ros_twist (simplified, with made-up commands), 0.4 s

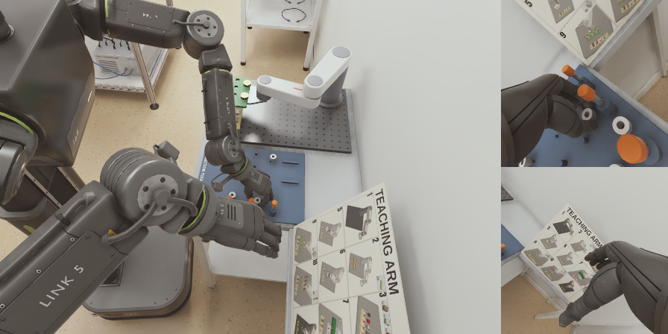R 443 -301 355, 0 0 -100, 100 0 0, 81, tips 13 -10 103, 18 89 104, 3 90 105, -11 90 102, -24 88 86. L 500 -61 25, 0 0 -100, -95 33 0, 15, tips 13 -25 105, 20 -52 105, 5 -52 105, -8 -34 55, -18 -33 50. Base. Camera 439 -487 807, 5 57 -82, 100 -5 2

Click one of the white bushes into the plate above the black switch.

right_twist: {linear: {x: 0.000, y: 0.000, z: 0.000}, angular: {x: 0.00, y: 0.00, z: 0.00}}
right_gripper: {position: 0.081}
right_thumb: {thumb_x: 0.000, thumb_y: 0.000, thumb_z: 0.000}
right_index: {index_x: 0.000, index_y: 0.000, index_z: 0.000}
right_middle: {middle_x: 0.000, middle_y: 0.000, middle_z: 0.000}
right_ring: {ring_x: 0.000, ring_y: 0.000, ring_z: 0.000}
right_little: {little_x: 0.000, little_y: 0.000, little_z: 0.000}
left_twist: {linear: {x: -0.003, y: 0.010, z: 0.035}, angular: {x: 0.00, y: 0.00, z: 0.00}}
left_gripper: {position: 0.000}
left_thumb: {thumb_x: 0.002, thumb_y: -0.024, thumb_z: -0.007}
left_index: {index_x: -0.002, index_y: 0.015, index_z: -0.006}
left_middle: {middle_x: 0.000, middle_y: 0.012, middle_z: -0.004}
left_ring: {ring_x: 0.000, ring_y: 0.000, ring_z: -0.008}
left_little: {little_x: 0.003, little_y: 0.000, little_z: -0.008}
cmd_vel: {linear: {x: 0.000, y: 0.000}, angular: {z: 0.000}}
